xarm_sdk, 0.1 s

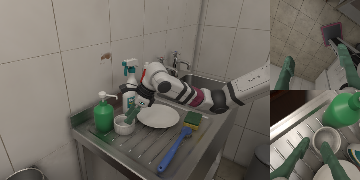R 553 -399 91, 45 -10 -89, -13 -99 5, 27. L 270 287 371, 0 0 -100, 0 -100 0, 100. Camera 594 198 499, -10 -89 -44, -99 10 1
right.set_servo_cartesian([552.8, -398.7, 90.9, 176.9, -27.2, -5.8])
right.set_gripper_position(231)
left.set_servo_cartesian([270.5, 287.0, 371.2, -180.0, 0.0, 0.0])
left.set_gripper_position(850)

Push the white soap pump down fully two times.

right.set_servo_cartesian([554.0, -399.0, 140.6, 177.5, -28.7, -8.1])
right.set_gripper_position(0)
left.set_servo_cartesian([270.7, 287.3, 371.2, -180.0, 0.0, 0.0])
